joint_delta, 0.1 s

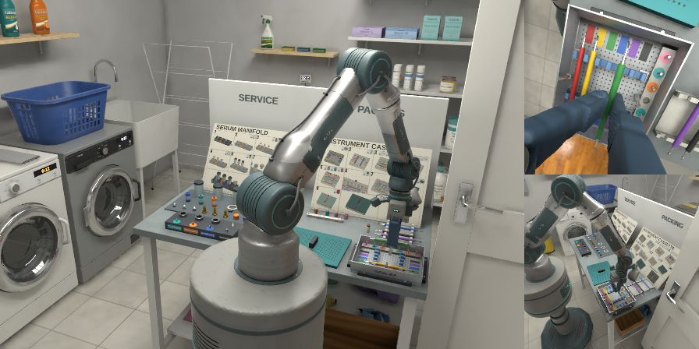R joints 3 40 110 -7 37 63, 513 -43 72, -12 -7 -99, 86 50 -14, 7. Torso joints 267. Base. Camera -596 -723 786, 59 71 -37, 77 -63 2

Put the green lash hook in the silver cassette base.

R507512522475487517498 B500500500
